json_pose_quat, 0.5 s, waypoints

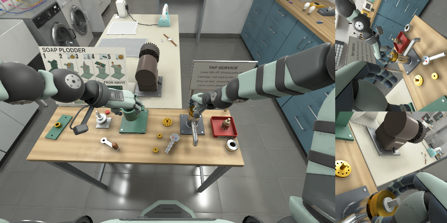R 524 -122 124, 0 2 -100, 92 38 0, 42, tips 13 13 104, 20 66 106, 5 67 105, -9 37 47. L 415 128 260, 28 7 -96, -24 97 0, 40, tips 13 -13 105, 20 -65 105, 5 -66 105, -8 -33 55. Base. Head 0 53. Camera 128 -1 645, 60 0 -80, 0 -100 0
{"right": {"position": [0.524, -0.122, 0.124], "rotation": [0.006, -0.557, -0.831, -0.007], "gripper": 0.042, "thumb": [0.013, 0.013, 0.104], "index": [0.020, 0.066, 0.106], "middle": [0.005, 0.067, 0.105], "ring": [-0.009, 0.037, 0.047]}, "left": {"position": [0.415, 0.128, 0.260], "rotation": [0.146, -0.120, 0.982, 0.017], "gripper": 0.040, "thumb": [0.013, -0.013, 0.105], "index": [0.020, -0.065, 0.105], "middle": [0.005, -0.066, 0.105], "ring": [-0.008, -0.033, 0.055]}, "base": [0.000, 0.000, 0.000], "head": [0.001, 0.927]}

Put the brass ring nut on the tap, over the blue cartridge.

{"right": {"position": [0.526, -0.120, 0.123], "rotation": [0.005, -0.898, -0.439, -0.003], "gripper": 0.027, "thumb": [0.016, 0.033, 0.100], "index": [0.019, 0.056, 0.104], "middle": [0.005, 0.057, 0.102]}, "left": {"position": [0.415, 0.129, 0.260], "gripper": 0.041, "thumb": [0.012, -0.012, 0.105], "ring": [-0.008, -0.034, 0.055]}}
